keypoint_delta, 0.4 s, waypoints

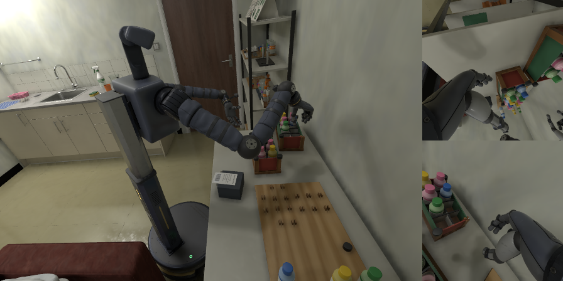R 374 517 886, 0 100 0, 94 0 33, 40, tips 15 19 125, 24 74 126, 7 74 126, -10 40 66, -22 39 60. L 107 600 1197, 44 -7 -90, 4 -99 9, 96, tips 15 12 123, 21 -106 124, 4 -106 125, -13 -107 122, -28 -104 102. Base. Camera 1572, -7 54 84, 99 13 0

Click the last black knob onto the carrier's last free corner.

R502508354501499512498500488t500500500i500500500m500500500r500500500l500500500 L500500500
